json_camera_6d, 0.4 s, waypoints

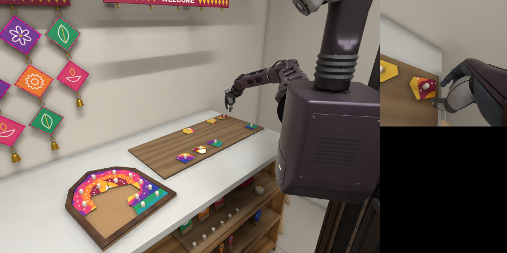R 217 -101 1270, 1 90 44, -31 -41 85, 15, tips 13 20 105, 12 58 105, 6 37 62, -8 34 55, -18 33 50. Base. Camera 1255, -3 -91 -40
{"arm": {"position": [0.217, -0.101, 1.270], "rotation": [-0.950, 0.149, -0.275, -0.313, -0.414, 0.855], "gripper": 0.015, "thumb": [0.013, 0.020, 0.105], "index": [0.012, 0.058, 0.105], "middle": [0.006, 0.037, 0.062], "ring": [-0.008, 0.034, 0.055], "little": [-0.018, 0.033, 0.050]}, "base": [0.000, 0.000, 0.000]}

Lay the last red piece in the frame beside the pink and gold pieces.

{"arm": {"position": [0.200, -0.088, 1.288], "rotation": [-0.950, 0.149, -0.275, -0.313, -0.414, 0.855], "gripper": 0.015, "thumb": [0.013, 0.022, 0.105], "index": [0.012, 0.057, 0.105], "middle": [0.006, 0.037, 0.061], "ring": [-0.008, 0.034, 0.055], "little": [-0.018, 0.033, 0.049]}, "base": [0.000, 0.000, 0.000]}
